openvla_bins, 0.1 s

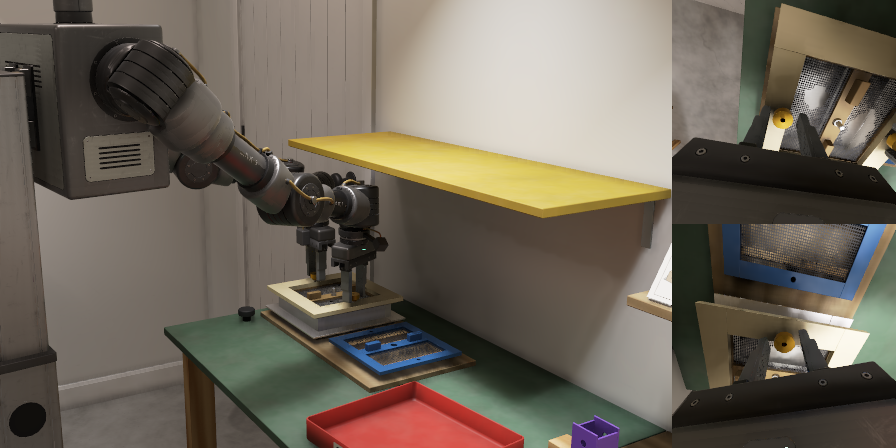R 40 156 1852, 0 97 24, -59 19 -79, 41. L -48 118 1998, 0 97 25, 50 21 -84, 37. Base. Camera 1456, 0 -97 -24

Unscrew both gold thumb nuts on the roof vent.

128 128 128 128 168 138 96 128 128 128 128 128 128 86 128 128 128
